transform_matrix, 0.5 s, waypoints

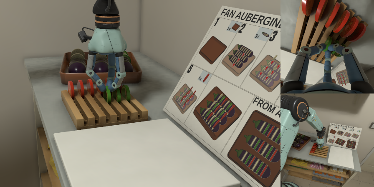R 485 -132 63, 0 0 -100, 100 0 0, 6, tips 0 -12 146, 7 6 145, -8 7 145. Base. Camera 246 -970 346, 34 88 -33, 93 -36 2
matrix: 0.002 1.000 0.000 0.485 1.000 -0.002 0.003 -0.132 0.003 0.000 -1.000 0.063; gripper: 0.006; thumb: 0.000 -0.012 0.146; index: 0.007 0.006 0.145; middle: -0.008 0.007 0.145
base: 0.000 0.000 0.000

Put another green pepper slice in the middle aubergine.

matrix: -0.053 0.999 -0.006 0.487 0.999 0.053 -0.003 -0.120 -0.002 -0.006 -1.000 0.125; gripper: 0.000; thumb: 0.000 -0.003 0.141; index: 0.000 0.000 0.141; middle: -0.003 0.002 0.140
